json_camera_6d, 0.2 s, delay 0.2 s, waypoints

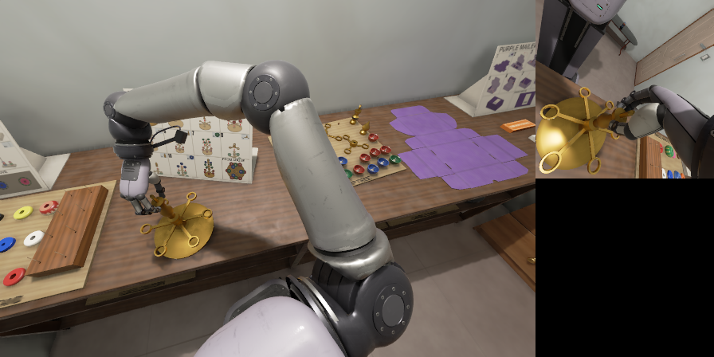R -262 54 425, 0 59 81, -9 81 -58, 22, tips 15 23 104, 20 57 105, 5 58 105, -8 34 52. Base. Head -31 54. Camera 558, 0 -59 -81
{"arm": {"position": [-0.262, 0.054, 0.425], "rotation": [0.996, 0.074, -0.048, -0.088, 0.807, -0.584], "gripper": 0.022, "thumb": [0.015, 0.023, 0.104], "index": [0.020, 0.057, 0.105], "middle": [0.005, 0.058, 0.105], "ring": [-0.008, 0.034, 0.052]}, "base": [0.000, 0.000, 0.000], "head": [-0.538, 0.941]}

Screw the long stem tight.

{"arm": {"position": [-0.262, 0.056, 0.424], "rotation": [0.662, 0.607, -0.440, -0.750, 0.534, -0.390], "gripper": 0.007, "thumb": [0.014, 0.038, 0.100], "index": [0.019, 0.051, 0.103], "middle": [0.005, 0.051, 0.103], "ring": [-0.008, 0.034, 0.049]}, "base": [0.000, 0.000, 0.000], "head": [-0.537, 0.941]}
